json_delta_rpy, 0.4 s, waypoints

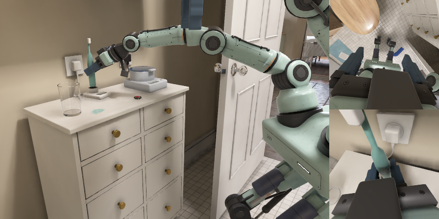R 688 -358 927, 80 -28 -53, -33 -95 0, 30. L 359 53 1116, 0 0 -100, 0 -100 0, 94. Camera 495 705 1128, -10 -94 -34, -99 11 0

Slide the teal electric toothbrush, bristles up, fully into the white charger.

{"right": {"position": {"x": 0.2, "y": 1.6, "z": -8.6}, "rotation": {"roll": 0.0, "pitch": 0.1, "yaw": 0.0}, "grip": 0.21}, "left": {"position": {"x": -0.1, "y": 0.1, "z": 0.0}}}
